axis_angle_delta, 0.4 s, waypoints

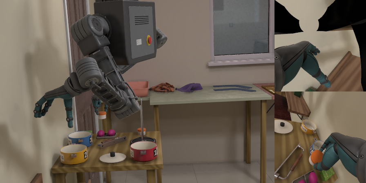R 307 -245 173, 0 3 -100, 37 93 3, 30, tips 14 12 124, 14 70 125, 6 45 63, -10 43 56. L 2 541 362, 27 -1 -96, -96 0 -27, 96, tips 15 12 123, 21 -106 124, 4 -106 125, -12 -107 122. Base. Camera -773 1516 671, 42 -89 -19, -90 -42 -6

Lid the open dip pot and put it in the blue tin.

right position: 8.3 6.0 -4.6; rotation: -0.02 -0.02 -1.00 26.4; gripper: 1.6; thumb: 0.3 3.0 -0.6; index: 0.5 -2.8 -1.0; middle: 0.0 0.0 0.0; ring: 0.0 0.0 0.0
left position: 0.0 0.0 0.0
base: 0.0 0.0 0.0
